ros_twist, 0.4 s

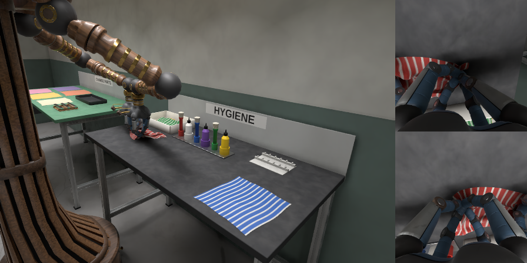R 488 -59 35, 0 0 -100, 87 49 0, 12, tips 0 -8 176, 15 -1 170, 2 23 173, 2 4 175. L 538 113 22, 2 1 -100, -49 87 0, 0, tips 0 -2 178, 14 -1 169, 2 -14 170, -10 -7 183. Base. Camera -206 -1243 529, 66 67 -33, 72 -70 2

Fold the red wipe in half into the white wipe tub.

right_twist: {linear: {x: 0.000, y: -0.002, z: 0.001}, angular: {x: 0.00, y: 0.00, z: 0.00}}
right_gripper: {position: 0.000}
right_thumb: {thumb_x: 0.000, thumb_y: 0.000, thumb_z: 0.000}
right_index: {index_x: 0.000, index_y: 0.000, index_z: 0.000}
right_middle: {middle_x: 0.000, middle_y: 0.000, middle_z: 0.000}
right_ring: {ring_x: 0.000, ring_y: 0.000, ring_z: 0.000}
left_twist: {linear: {x: 0.000, y: -0.001, z: 0.012}, angular: {x: 0.00, y: 0.00, z: 0.00}}
left_gripper: {position: 0.000}
left_thumb: {thumb_x: 0.000, thumb_y: 0.000, thumb_z: 0.000}
left_index: {index_x: 0.000, index_y: 0.000, index_z: 0.000}
left_middle: {middle_x: 0.000, middle_y: 0.000, middle_z: 0.000}
left_ring: {ring_x: 0.000, ring_y: 0.000, ring_z: 0.000}
cmd_vel: {linear: {x: 0.000, y: 0.000}, angular: {z: 0.000}}
